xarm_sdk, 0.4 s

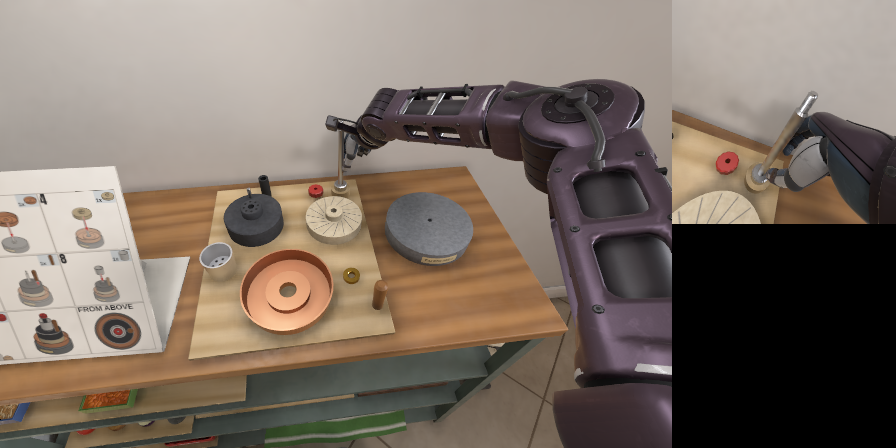R 681 -103 104, 5 29 -96, 98 -18 0, 26, tips 13 20 104, 20 58 105, 5 59 105, -8 34 55, -18 33 50. Base. Camera 130 -12 528, 66 -8 -75, -13 -99 0
arm.set_servo_cartesian([681.5, -102.8, 104.5, -179.7, -17.1, 79.3])
arm.set_gripper_position(269)
arm.move_thumb(12.6, 20.4, 104.5)
arm.move_index(19.6, 58.4, 105.4)
arm.move_middle(5.3, 58.7, 105.2)
arm.move_ring(-8.2, 33.7, 55.4)
arm.move_little(-18.1, 32.9, 50.1)
base.move(0.0, 0.0, 0.0)

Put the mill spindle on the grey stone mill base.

arm.set_servo_cartesian([683.8, -93.5, 102.2, -179.8, -17.1, 79.3])
arm.set_gripper_position(268)
arm.move_thumb(12.7, 20.3, 104.5)
arm.move_index(19.7, 58.9, 105.4)
arm.move_middle(5.2, 58.2, 105.3)
arm.move_ring(-8.3, 34.5, 55.4)
arm.move_little(-17.9, 32.9, 50.7)
base.move(-0.3, -0.1, 0.0)
